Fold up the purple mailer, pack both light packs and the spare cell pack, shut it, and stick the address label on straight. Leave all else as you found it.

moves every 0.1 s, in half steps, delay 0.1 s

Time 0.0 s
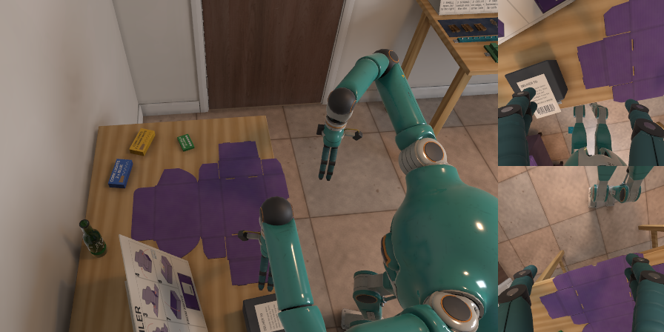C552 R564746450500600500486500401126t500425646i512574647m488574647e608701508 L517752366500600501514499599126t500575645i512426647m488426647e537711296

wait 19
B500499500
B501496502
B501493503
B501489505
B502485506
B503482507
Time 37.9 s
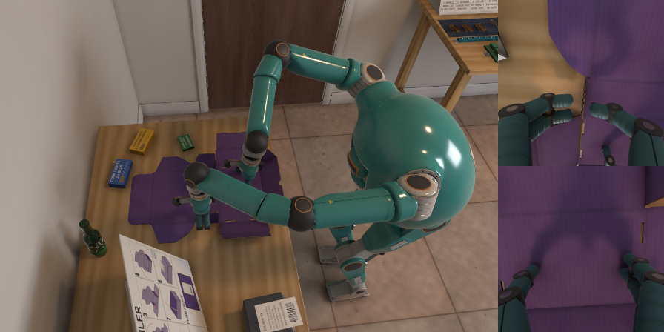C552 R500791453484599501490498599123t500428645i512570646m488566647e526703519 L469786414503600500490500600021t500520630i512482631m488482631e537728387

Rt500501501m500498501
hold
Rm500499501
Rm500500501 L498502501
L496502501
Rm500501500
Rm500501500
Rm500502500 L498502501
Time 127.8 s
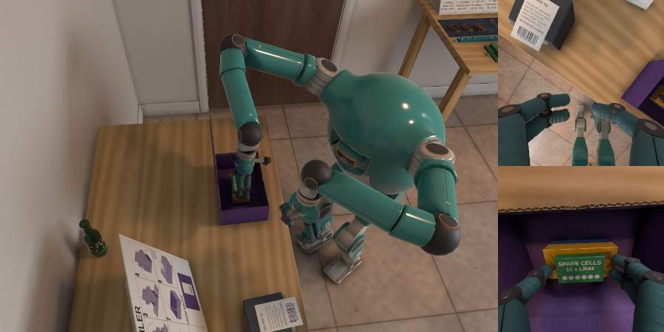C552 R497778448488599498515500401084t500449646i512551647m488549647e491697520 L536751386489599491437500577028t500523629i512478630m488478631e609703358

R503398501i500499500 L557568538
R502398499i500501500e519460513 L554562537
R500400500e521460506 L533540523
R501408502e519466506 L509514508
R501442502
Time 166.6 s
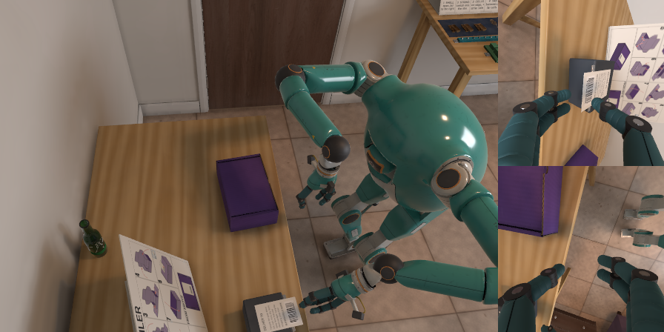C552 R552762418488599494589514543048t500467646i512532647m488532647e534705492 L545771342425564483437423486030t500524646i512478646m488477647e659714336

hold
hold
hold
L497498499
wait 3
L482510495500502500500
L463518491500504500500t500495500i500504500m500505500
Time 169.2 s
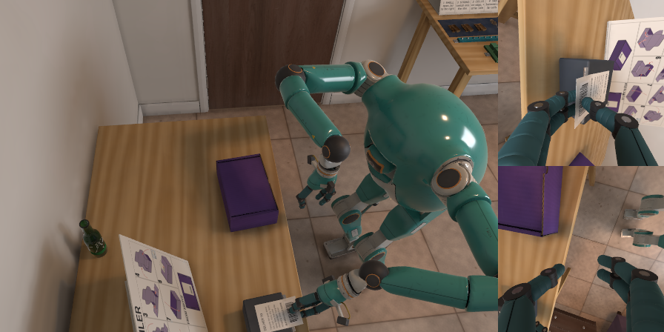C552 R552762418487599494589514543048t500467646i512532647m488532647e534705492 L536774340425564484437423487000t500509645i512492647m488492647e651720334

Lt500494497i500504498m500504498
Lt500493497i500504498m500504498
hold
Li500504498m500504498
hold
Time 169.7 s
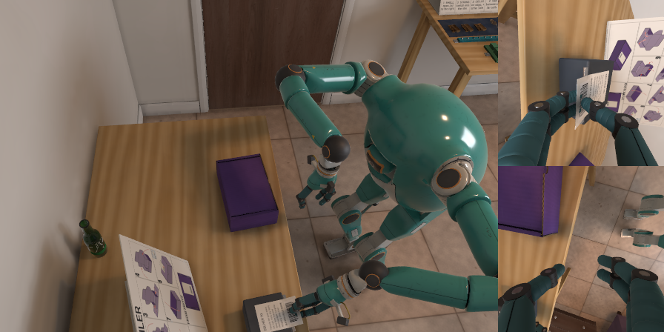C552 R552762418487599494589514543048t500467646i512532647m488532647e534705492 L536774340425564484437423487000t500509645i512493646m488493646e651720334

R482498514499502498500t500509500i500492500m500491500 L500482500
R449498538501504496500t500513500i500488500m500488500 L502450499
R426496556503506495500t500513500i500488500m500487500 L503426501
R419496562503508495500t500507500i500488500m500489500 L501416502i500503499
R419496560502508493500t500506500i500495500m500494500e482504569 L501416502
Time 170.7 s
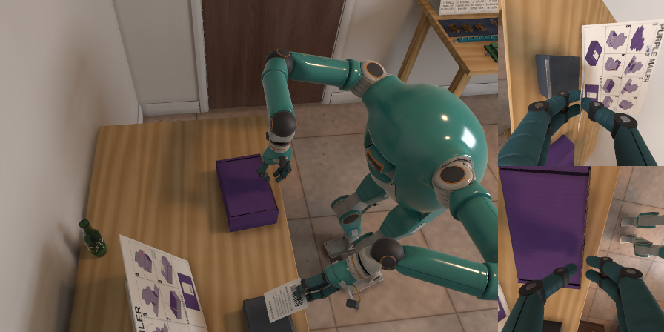C552 R518760443496600498594504534012t500485645i512515646m488514647e527710519 L536746342425564484437423487000t500507645i512494646m488494646e651713335

R418498558503506495500e500502538 L475500592
R419496560503508495500 L474500595
R419494560503508495500 L475500590
R419498560502508493500 L477500583499498498500
R420498558501506496500 L479500578
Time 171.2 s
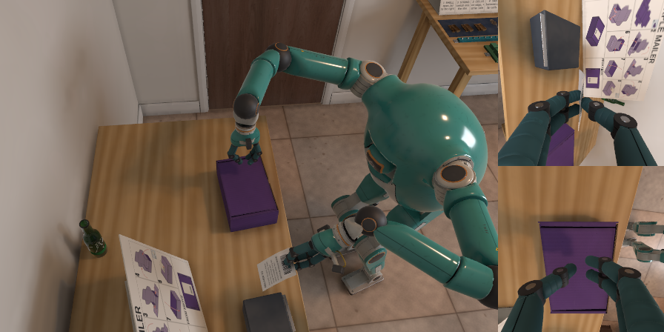C552 R496759459502600500596498527012t500485645i512514647m488515647e526711526 L529746366425564484437423486000t500507645i512494646m488494646e633718335

R418496558501506496500 L479500578
R437496546501506497500 L479500576498500501500
R473500521 L479500576e426506526
R495500504 L481502578e426502532
L480500576e430500536
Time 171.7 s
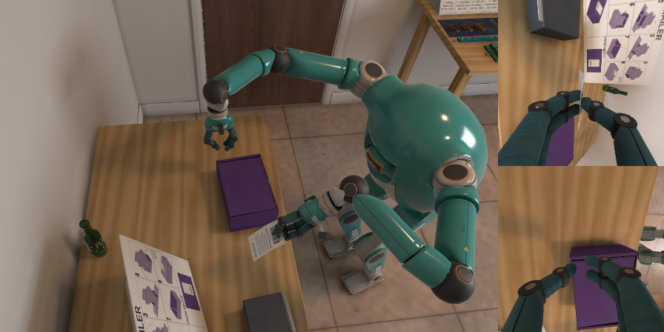C552 R481759470505600501597495523012t500485645i512514647m488515647e526712526 L523746387425564484437423486000t500507645i512494646m488494646e612721342

R499500498500500500500 L479500576
L479500576
L479500576
R502500499 L480500576498498501500
L480500576
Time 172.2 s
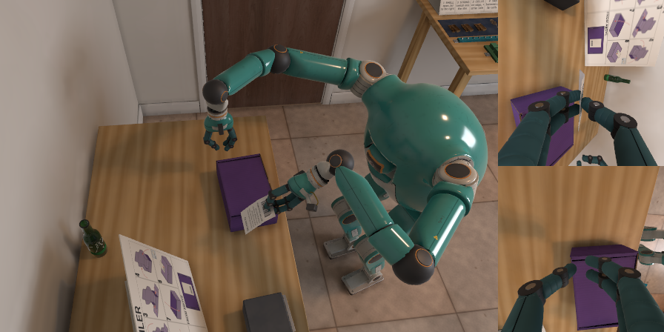C552 R481759470505600501597495523012t500485645i512514647m488515647e526712526 L517746408425564484437423486000t500507645i512494646m488494646e593722355

L479500578
L477500583e444494567
Re502494499 L475500592e445488577
L475502592
R500498500500500500500 L479504583
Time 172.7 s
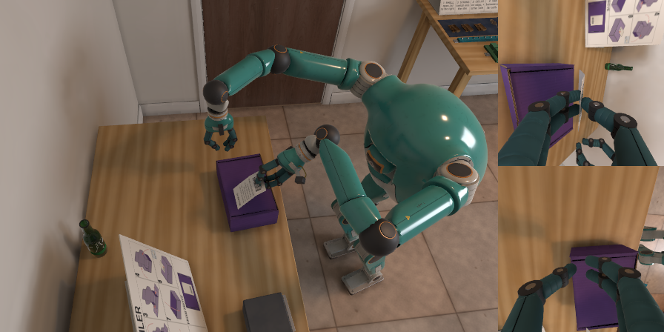C552 R481759470505600501597495523012t500485645i512514647m488515647e526712526 L512747428426564483437424486000t500507645i512494646m488494646e580721370

L484516560
R500500500 L490526535
L496524514
L499512504
L500502500500498500500
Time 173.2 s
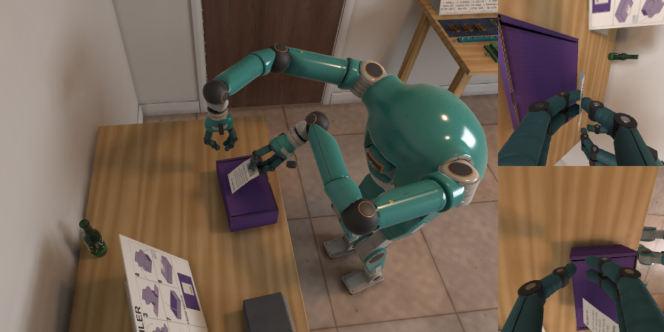C552 R481759470505600501597495523012t500485645i512514647m488515647e526711526 L508751442426565483437424485000t500507645i512494646m488494646e573723382

hold
hold
hold
L500518506
L499538511
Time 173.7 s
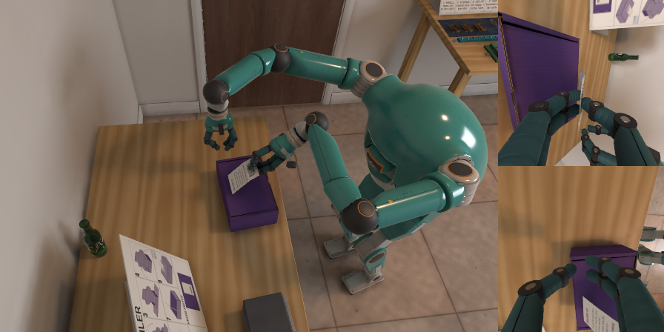C552 R481759470505600501597495523012t500485645i512514647m488515647e526711526 L508751442426564482437424485000t500507645i512494646m488494646e573723383

L503542510
R501500496 L510538505
R507504477 L516534503
R514506458 L518532505
R517508448 L516528503
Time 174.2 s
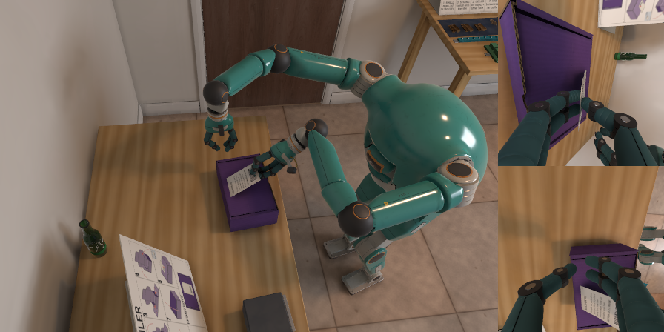C552 R482759467505600501597495523012t500485645i512514647m488515647e526712523 L510762444426564482437424485000t500507645i512494646m488494646e573729383

R518508446 L513528502
R519508448 L509522501
R516506453 L504516501t500494497m500503500
R509504470 L503510501
R503502489
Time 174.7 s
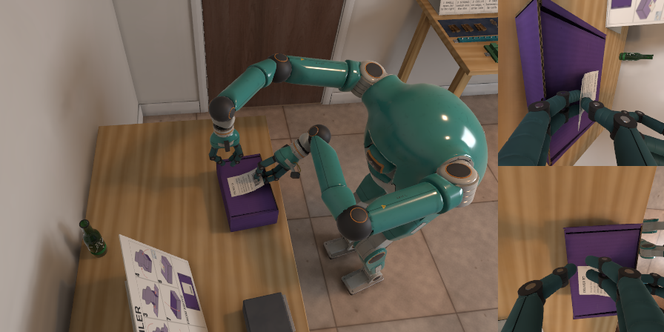C552 R487761454505600501597495523012t500485645i512514647m488515647e526713514 L513767445426564482437424485000t500507645i512494646m488493646e573732383

hold
Lt500493497i500504499m500505498
hold
hold
hold
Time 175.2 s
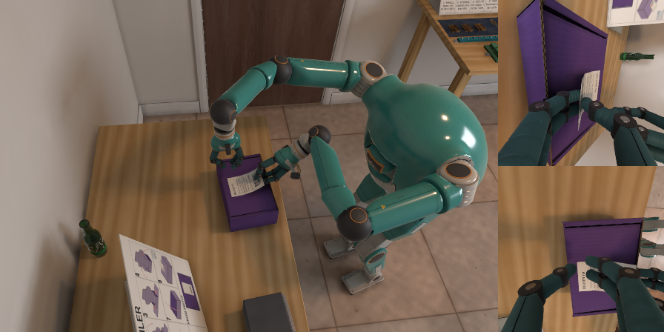C552 R487761453505600501597495523012t500485645i512514647m488515647e526713513 L513768445426565482437424485000t500507645i512494646m488494646e573733383

R501502502
hold
hold
hold
R500516473499500509500
R499532446496500520500e500502481 L497500499
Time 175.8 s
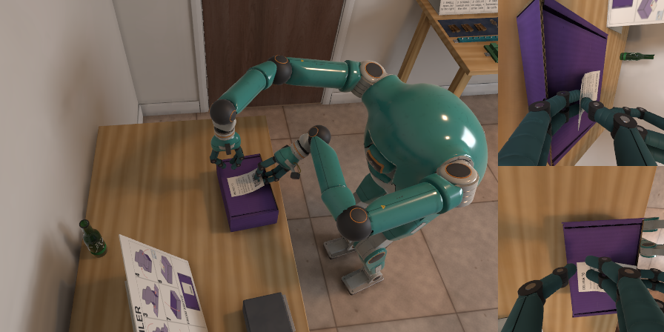C552 R487762453504600501597496523012t500485645i512514647m488515647e526714512 L513768445426565482437424485000t500507645i512494646m488494646e573733383

R500536441494500521500 Le500494500
R501532451495500516500
R501534470497500509500
R500536487499500504500 Lt500495498m500503499
R499520496 Lt500498499i500501499m500501499
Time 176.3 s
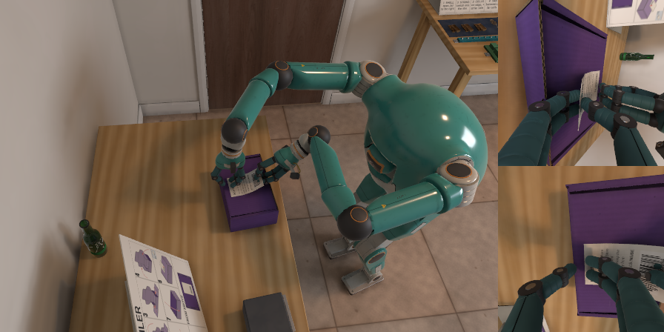C552 R487771441491600498597510523012t500485645i512514647m488515647e527716508 L512768445426565482437424485000t500507645i512494646m488494646e573732383

R499512498 Lt500501500i500499500m500499500
Ri500502501 Lt500502500i500498500m500498500
Lt500503500i500496500m500497500
Ri500503501m500502501 Lt500504500i500495500m500496500
Lt500507500i500490500m500492500
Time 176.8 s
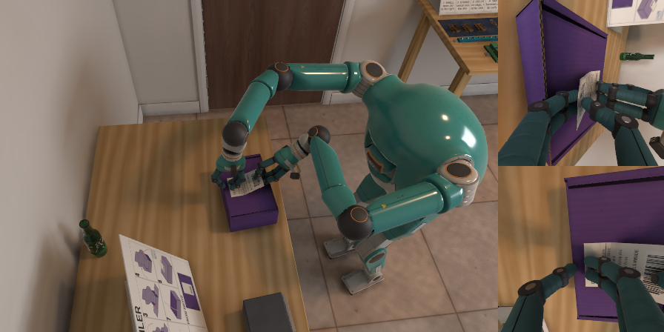C552 R487772440490599497597510523011t500485645i512513646m488513646e527716508 L512768445426565482437424485001t500509645i512492647m488491647e573732383

Rm500503501 Li500490500m500492500
Ri500504502m500503502 Lt500505500i500491499
hold
Li500496499
Ri500504502m500503502 L504498501m500501499
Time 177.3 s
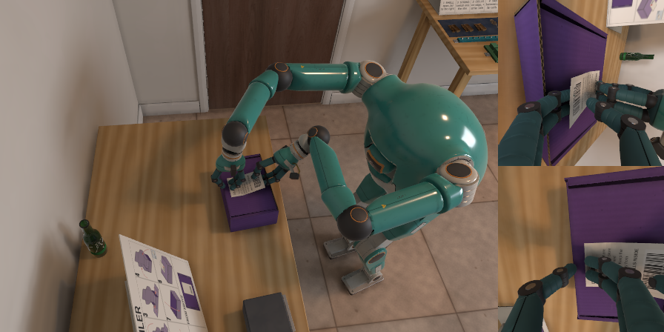C552 R487772440490599497597510523012t500485645i512513646m488514646e526716508 L512768445426564482437423485018t500517645i512482647m488482647e573732383

L507496502
L509494503i500499500m500502500
Ri500504502m500503502 L514494504500500500500i500502500
L518496503i500503500m500501500e500490500
L522496503e500480500
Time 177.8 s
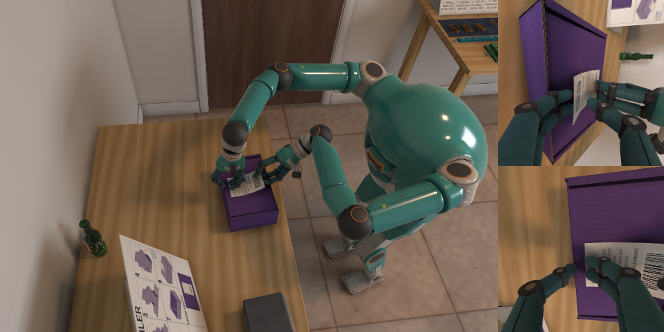C552 R487772440490599497597511523012t500485645i512513646m488514646e527716508 L515767446425564482438423485019t500517645i512481646m488483647e573731383

Ri500505502 L533492506i500502501e500468500
Rm500504502 L543488509e499458504
L547482510e499452511
Ri500506503 L545480509i500501500e501454508
L527488504e502468506
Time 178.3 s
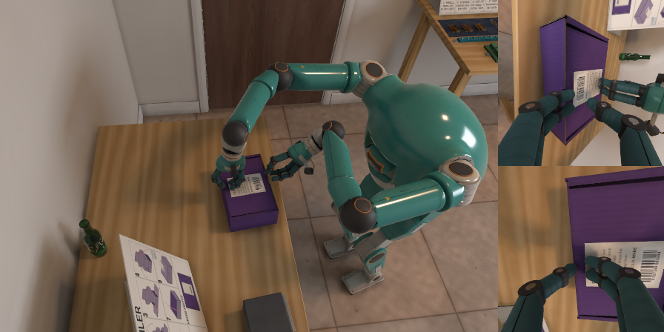C552 R487772440490599497597511523012t500485645i512514646m488514646e527716508 L524764448425564482438423485017t500517645i512483647m488484646e573723384

Le501488502
L497500499
hold
hold
hold
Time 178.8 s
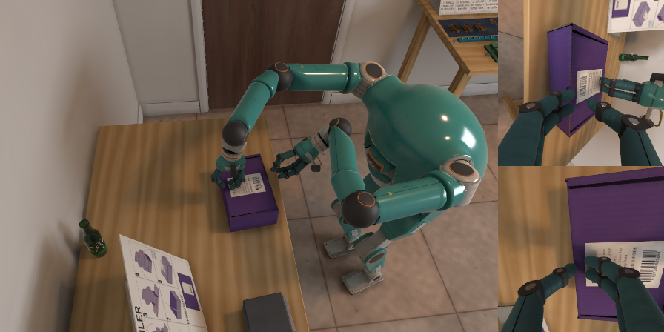C552 R487772440490599497597511523012t500485645i512514647m488514647e526717508 L528762449425564482438423485017t500517645i512483647m488484646e573718385

Ri500507502 L498504501
hold
Rm500505501 L498502501
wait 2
R501498502 L485506461525502492500t500499500i500502499m500501500
R506484506501500497500 L474510420548506486500t500496499i500505499m500503499
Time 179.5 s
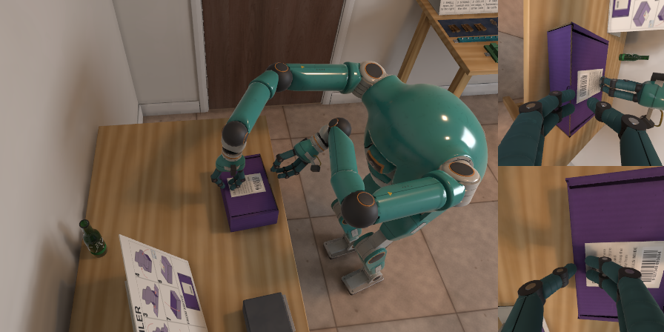C552 R487772440490599497597511523013t500485645i512514646m488515647e526717508 L527763449426565484437424484017t500517645i512483647m488484646e573719385

R523482518505500484500m500501501 L470510400558508485500t500499500i500501500m500501500
R536490533507500470500i500498499m500497499 L472512408556508486500t500497499i500503499m500503499
R524506530505500477500i500495498 L477530428545506490500t500500501i500501500m500500501e592538407
R509516514501500491500m500497499 L483548449532504494500t500497499i500503499m500502499
R501520502 L491536473518502496500t500502501i500499501m500499501
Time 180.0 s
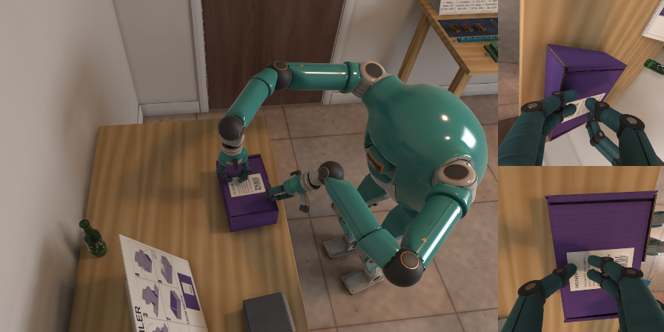C552 R493771446505600501597495523014t500485645i512516647m488516647e526717510 L520770425434572523427448456010t500514645i512489645m488486646e599732350

R504518501 Lt500501500
R521510506i500499500 L499514496t500502501i500492503m500499501
R541510510t500499501 Li500491503
R554510512 Li500489504
R555512514 Li500488504
